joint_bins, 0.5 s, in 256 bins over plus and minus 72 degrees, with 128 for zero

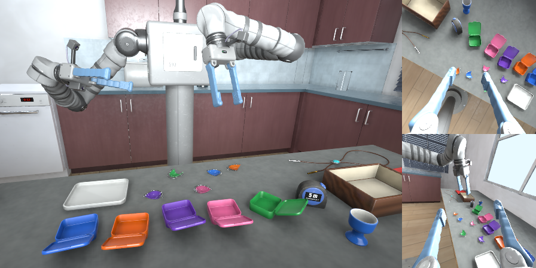R joints -12 42 26 124 -81 78 -97, 416 -259 301, 41 91 -7, 86 -37 35, 124. L joints 86 22 -78 110 119 -136 -26, 526 57 255, 36 13 -93, 36 -93 1, 68. Camera 1125 -194 366, -91 26 -33, 26 96 3

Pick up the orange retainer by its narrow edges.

128 128 128 128 128 128 128 255 121 120 96 126 110 123 175 140
